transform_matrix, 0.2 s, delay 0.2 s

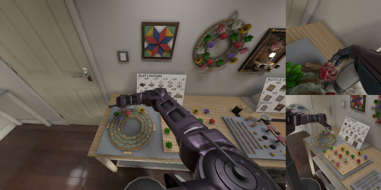R 633 -115 94, 1 0 -100, 94 -35 1, 44, tips 12 10 104, 20 67 105, 5 67 105, -9 36 47, -18 35 43. Base. Head -26 44. Camera 121 -37 711, 65 -31 -69, -44 -90 0
matrix: 0.351 0.936 0.008 0.633 0.936 -0.351 0.002 -0.115 0.004 0.007 -1.000 0.094; gripper: 0.044; thumb: 0.012 0.010 0.104; index: 0.020 0.067 0.105; middle: 0.005 0.067 0.105; ring: -0.009 0.036 0.047; little: -0.018 0.035 0.043
base: 0.000 0.000 0.000
head: -0.452 0.768

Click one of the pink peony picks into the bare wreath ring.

matrix: 0.349 0.937 -0.001 0.633 0.937 -0.349 0.001 -0.114 0.000 -0.002 -1.000 0.099; gripper: 0.029; thumb: 0.015 0.038 0.098; index: 0.019 0.053 0.102; middle: 0.004 0.053 0.101; little: -0.018 0.035 0.044
head: -0.451 0.768
